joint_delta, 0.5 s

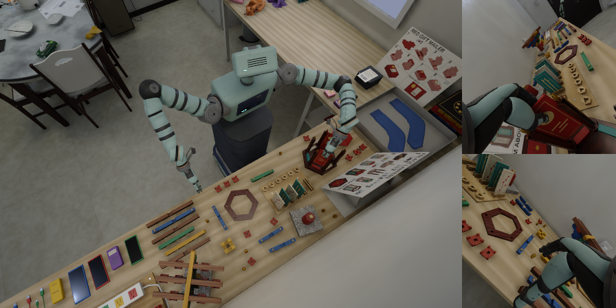R joints 48 147 -74 137 -62 12 171, 315 -460 954, 0 0 -100, 100 0 0, 81, tips 13 -10 103, 18 89 104, 3 90 105. L joints 66 67 -41 104 117 -73 3, 534 173 973, 5 -8 -100, -45 89 -9, 0, tips 13 -34 103, 18 -44 105, 3 -43 105. Torso joints 195. Base. Camera 765 -464 2052, -40 19 -90, 51 86 -4

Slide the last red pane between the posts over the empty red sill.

L458486496502459534475501t505462474i498527483m501518488 B500500500
